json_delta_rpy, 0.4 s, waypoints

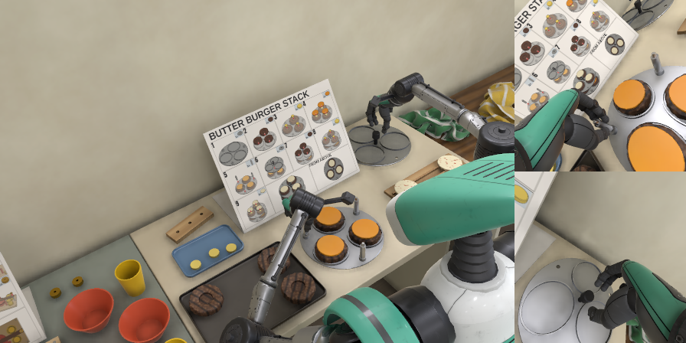R 755 -357 74, 0 -1 -100, 100 -1 0, 36, tips 15 21 124, 24 73 125, 7 72 125, -10 40 66, -22 39 60. L 533 52 53, 5 0 -100, -94 34 -5, 5, tips 15 -36 124, 24 -55 125, 6 -57 125, -10 -43 55, -22 -42 51. Base. Camera -290 501 1038, 71 -29 -64, -46 -88 -11

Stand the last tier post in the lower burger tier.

{"right": {"position": {"x": 0.1, "y": 0.1, "z": -0.1}, "thumb": {"thumb_x": 0.0, "thumb_y": -0.1, "thumb_z": 0.0}, "index": {"index_x": 0.0, "index_y": 0.1, "index_z": 0.0}, "middle": {"middle_x": 0.0, "middle_y": 0.6, "middle_z": 0.0}, "ring": {"ring_x": -0.1, "ring_y": 0.3, "ring_z": -0.5}, "little": {"little_x": 0.2, "little_y": 0.0, "little_z": 0.0}}, "left": {"position": {"x": -0.7, "y": 0.0, "z": -5.4}, "grip": 0.00, "thumb": {"thumb_x": 0.6, "thumb_y": -10.8, "thumb_z": -3.9}, "index": {"index_x": -1.2, "index_y": 5.1, "index_z": -1.8}, "middle": {"middle_x": 0.2, "middle_y": 5.3, "middle_z": -2.9}, "ring": {"ring_x": -0.1, "ring_y": -0.3, "ring_z": -0.2}, "little": {"little_x": 0.4, "little_y": 0.0, "little_z": 0.0}}, "base": {"forward": -0.1, "left": 0.2, "turn_left": 0.0}}
